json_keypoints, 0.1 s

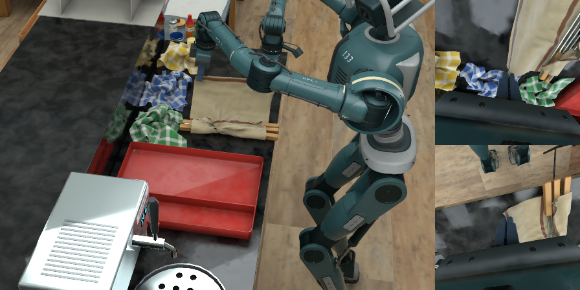R 349 -40 99, 1 2 -100, 0 100 2, 2. L 577 -26 102, 15 3 -99, -9 100 2, 2. Base. Camera 272 1673 1359, 10 -73 -67, -99 -15 1
{"right": {"points": [347.9, -42.1, 219.4, 348.6, -50.7, 99.2, 348.5, -28.9, 99.7]}, "left": {"points": [558.8, -30.0, 220.7, 575.7, -15.5, 102.3, 577.6, -37.4, 102.0]}, "base": [0.0, 0.0, 0.000]}

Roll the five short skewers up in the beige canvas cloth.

{"right": {"points": [348.3, -25.2, 235.6, 348.8, -36.0, 115.5, 348.7, -13.0, 115.6]}, "left": {"points": [559.3, -12.0, 238.3, 575.8, 1.5, 119.6, 577.8, -21.9, 119.6]}}
